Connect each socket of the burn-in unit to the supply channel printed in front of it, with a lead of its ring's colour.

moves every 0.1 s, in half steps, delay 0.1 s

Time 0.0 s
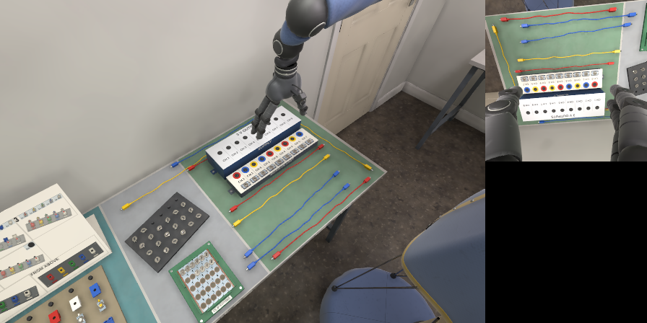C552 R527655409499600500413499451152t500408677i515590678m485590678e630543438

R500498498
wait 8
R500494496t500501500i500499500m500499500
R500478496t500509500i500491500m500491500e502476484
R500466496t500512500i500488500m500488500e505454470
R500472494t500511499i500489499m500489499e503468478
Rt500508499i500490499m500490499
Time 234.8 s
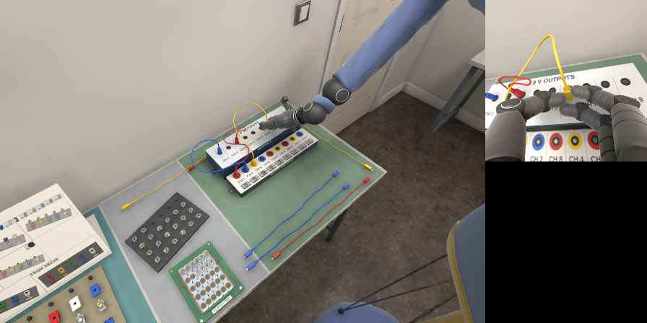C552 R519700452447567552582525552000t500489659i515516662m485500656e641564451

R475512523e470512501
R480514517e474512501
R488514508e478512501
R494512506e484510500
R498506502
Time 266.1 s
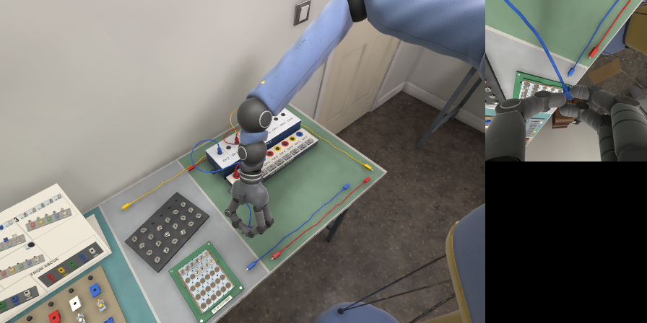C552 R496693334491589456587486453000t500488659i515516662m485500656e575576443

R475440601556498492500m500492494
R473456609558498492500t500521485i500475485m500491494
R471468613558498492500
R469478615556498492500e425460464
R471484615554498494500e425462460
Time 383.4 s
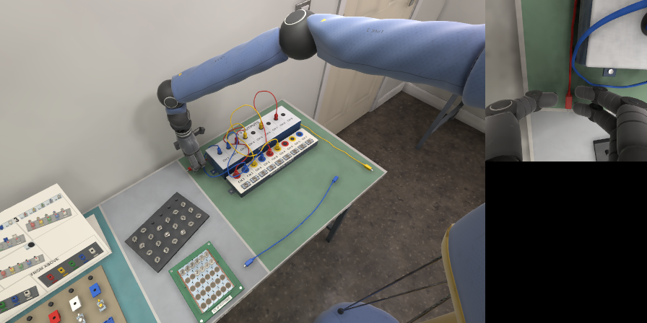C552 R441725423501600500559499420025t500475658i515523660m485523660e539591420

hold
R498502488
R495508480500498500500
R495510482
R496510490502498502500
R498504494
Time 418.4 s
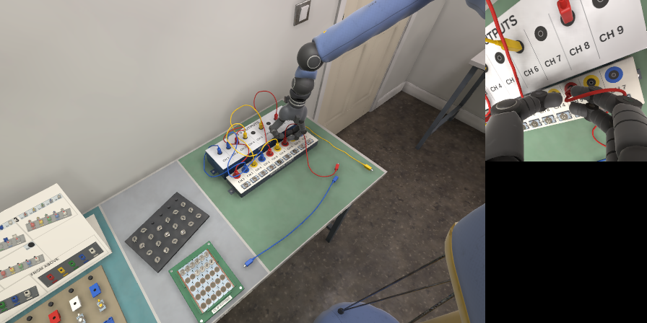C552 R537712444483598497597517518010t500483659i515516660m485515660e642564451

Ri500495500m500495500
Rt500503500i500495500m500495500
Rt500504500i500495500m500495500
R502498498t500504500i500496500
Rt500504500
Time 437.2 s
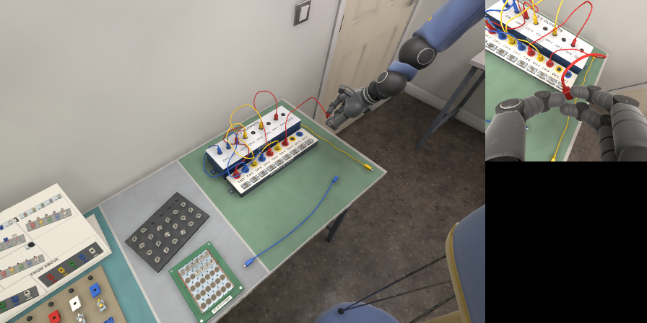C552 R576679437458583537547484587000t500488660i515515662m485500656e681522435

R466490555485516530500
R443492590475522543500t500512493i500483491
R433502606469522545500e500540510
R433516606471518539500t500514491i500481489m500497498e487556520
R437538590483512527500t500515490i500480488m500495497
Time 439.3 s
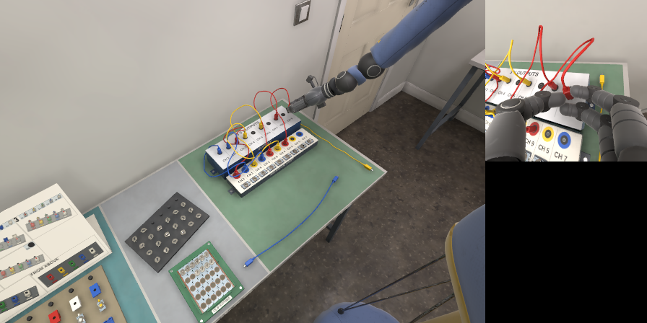C552 R546700475433569528562531572000t500488660i515516662m485500657e664548446

R474514511
R484516506
R492514502
hold
R502498498
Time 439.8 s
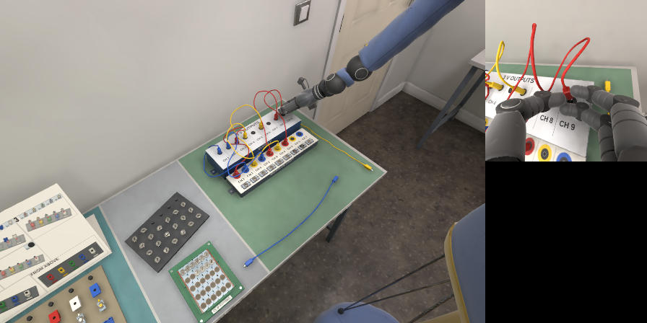C552 R539705479433569528562531572000t500488660i515516662m485500657e659553448

Rt500512492i500485493
hold
R500498498
hold
R502500498
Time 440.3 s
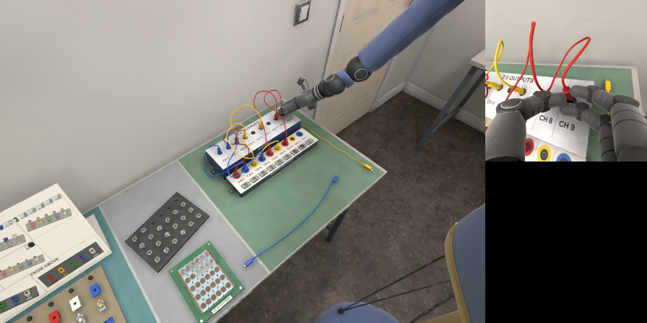C552 R539705479433569528562531572000t500488660i515516663m485500657e659554448

hold
R502498496
R502498496
R502500496
R504500498
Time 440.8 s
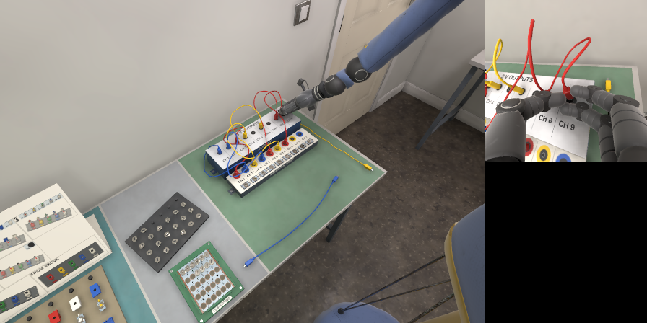C552 R539706478433569528562531572000t500488660i515516663m485500657e658554448

hold
R506500496t500514491i500483492m500497499
Rt500516489i500481490m500496497
R506498496500500498500t500517487i500480489m500494496
R506496496502500496500t500514490i500482491m500496498
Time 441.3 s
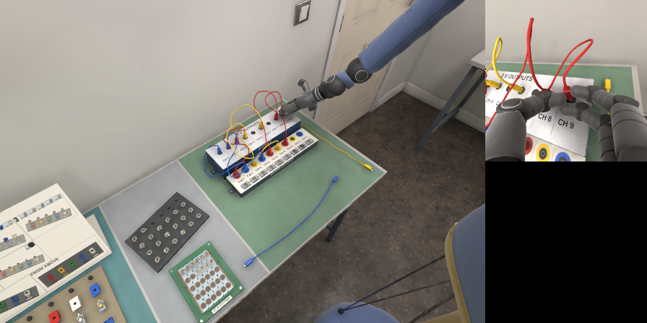C552 R540706478433569528562531572000t500489660i515516663m485500657e658554448

R506498494502500496500t500511492i500485492m500499499
R506498494502500494500
R506498494502500494500t500512492i500484492m500498499
R506498496502500496500
R504498496502500496500
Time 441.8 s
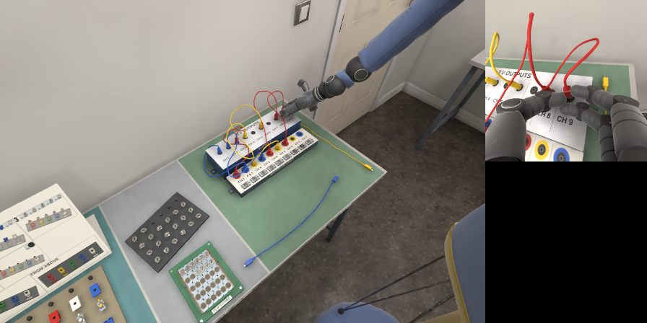C552 R541707478436571529563527573000t500489660i515516663m485501657e659553448

Rt500514490i500482490m500496497
R502496498t500516488i500480489m500495496
Rt500518487i500479488m500493496
Rt500520486i500477487m500492495
Rt500521484i500475486m500491494
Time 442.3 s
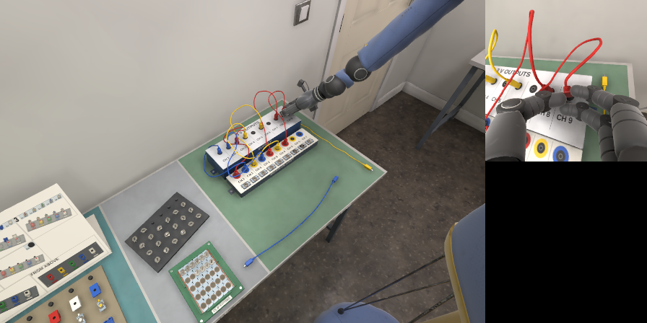C552 R541707477438572530564525573000t500489660i515516663m485500657e659553448

Ri500475485
R502500498t500522483m500490493
R502502498t500519486i500477487m500493495
R502504498t500518487
R502504498t500520485i500476486m500492494
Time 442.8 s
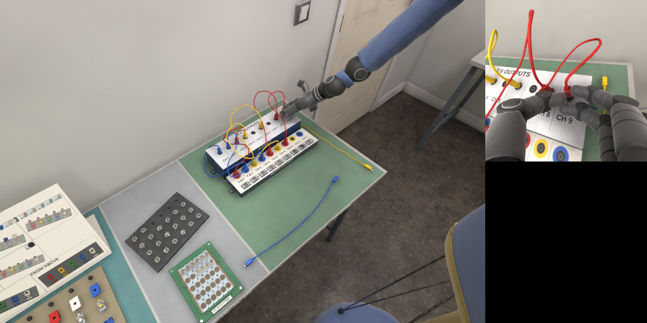C552 R541707477438572530564525573000t500489660i515516663m485500657e659553448

R502504498t500522484i500474485m500490494
hold
hold
R502506498m500491493
R502508498
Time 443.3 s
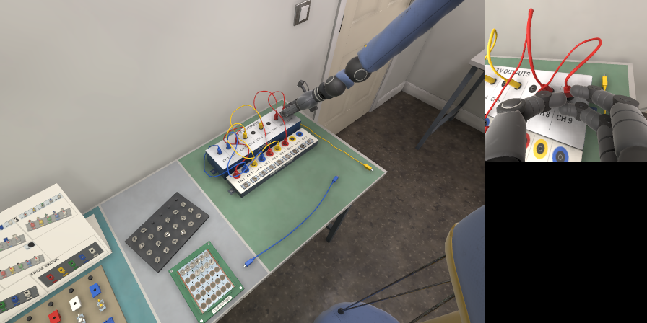C552 R541707477437572530564525573000t500489660i515516663m485499657e658554448

R502510498
R500508498
R500506498496500494500
R500506498492500486500
R500506498492500484500
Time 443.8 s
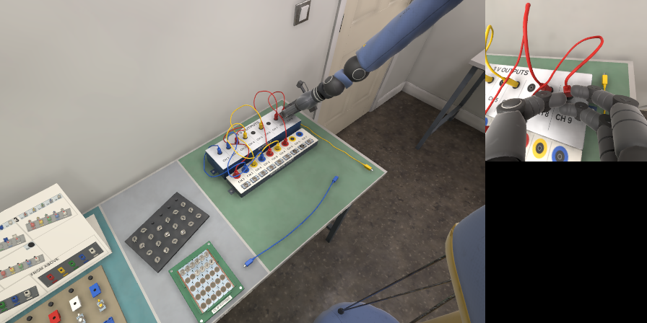C552 R541708477440575528564524572000t500489660i515516663m485499657e658554448

R502506498492500484500
hold
R500502500498500496500
R502502500
hold
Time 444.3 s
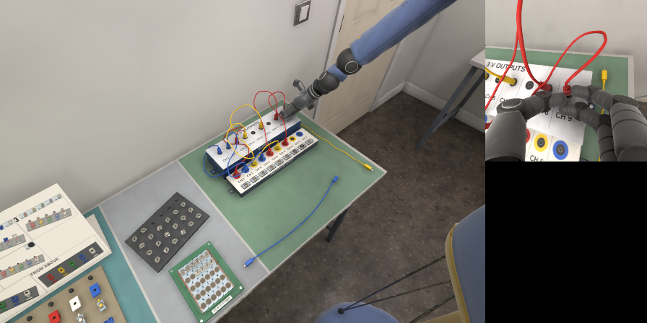C552 R541709477447581525566522572000t500489660i515516663m485499657e658554448

Ri500477487
R502500500t500515488i500482489m500498496
R502498500t500500495i500495494m500512501
R502496500t500490500i500504497m500519503
R502494500t500488501i500505498m500521504
R502494498t500488501i500507499m500521504
Rt500495500i500504500m500516503
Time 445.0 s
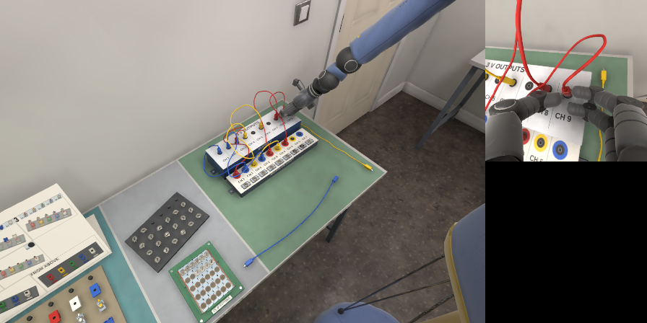C552 R541709477447581525567522571015t500480660i515519660m485515658e658553448

Rt500499499i500501500m500513503
R504494496t500501499
R514474492
R526450487500500500500m500505503
R543426477498500498500m500496500
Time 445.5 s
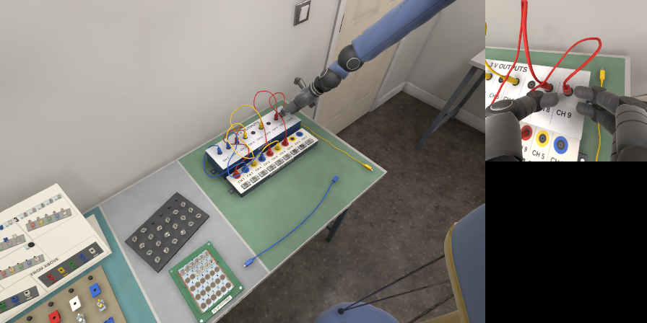C552 R543705477447581525567522571025t500477658i515521660m485528661e660552448

R557414466492502494500m500493499e561440474
R569422460479506481500e555446474
R577440456465510467500m500496499e535462481
R581460456457512459500e512478492
R581474456457514453500e488498504
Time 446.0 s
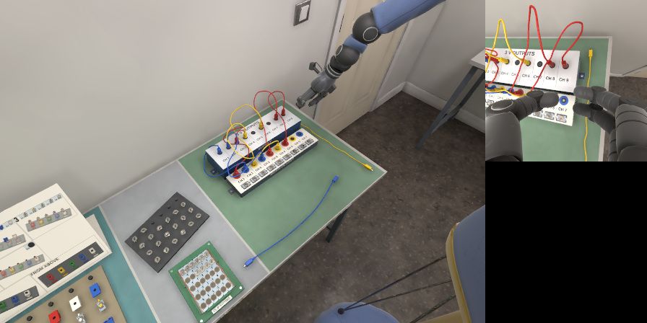C552 R561687466463592511574522563022t500477658i515521660m485522660e674536441

R583486452459514449500m500499500e470514515
R583494448461514449500
R584502446462516447500
R584510442464516445500
R584528436466514443500
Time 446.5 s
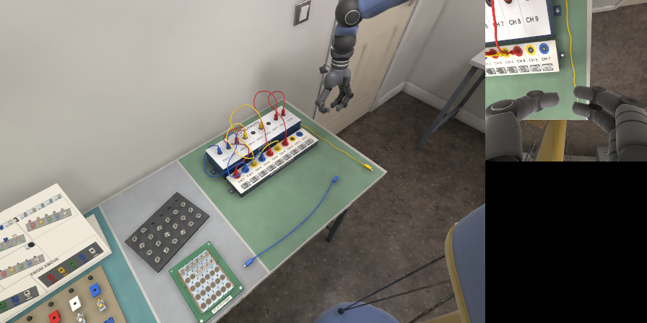C552 R585686452506597478589505546021t500477658i515521660m485521660e669538444

R582546432470512445500
R574566428477510457500
R566580426485506470500
R558586430493502482500
R548584437
